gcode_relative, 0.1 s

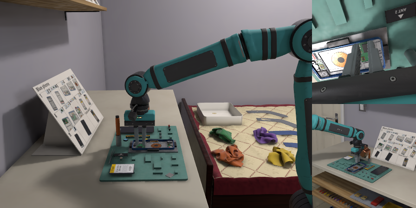R 678 -106 846, 0 0 -100, 100 8 0, 14. Base. Camera 538 821 1274, 8 -95 -29, -100 -8 -1

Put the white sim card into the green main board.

G91 G1 X9.4 Y17.5 Z0.8 A0.2 B0.1 C0.2 S20.3
